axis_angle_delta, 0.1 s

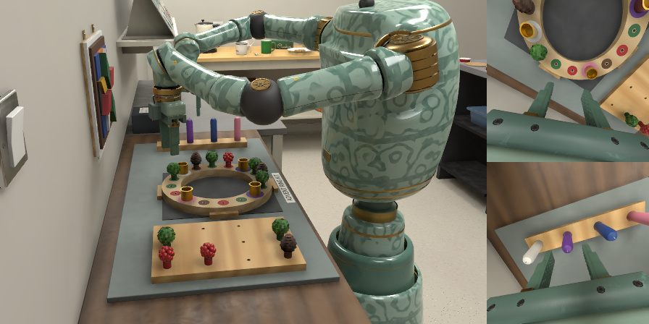R 502 -374 136, 0 0 -100, -100 8 0, 48. L 569 27 160, 1 0 -100, -36 93 -1, 48. Base. Camera 564 1165 557, -14 -92 -36, -99 16 0

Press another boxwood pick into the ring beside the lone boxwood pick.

right position: 0.0 0.0 0.0
left position: 0.4 5.7 0.4; rotation: -0.01 0.26 0.97 2.1
base: 0.0 0.0 0.0
